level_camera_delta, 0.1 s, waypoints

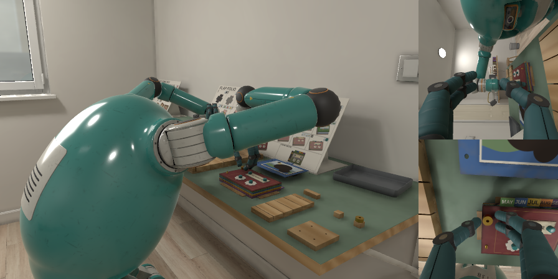R 122 332 1003, -1 100 2, 62 2 -78, 24, tips 0 -21 146, 12 20 147, -12 20 147. L 17 204 1164, 1 -3 -100, 9 100 -3, 39, tips 0 29 146, 12 -28 146, -12 -28 147. Base. Camera 378, 0 24 97, 100 0 0

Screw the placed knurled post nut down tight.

R499500500500423498501i500500500m500500500 L500500500500500500499t500500500i500500501m500500500 B500500500
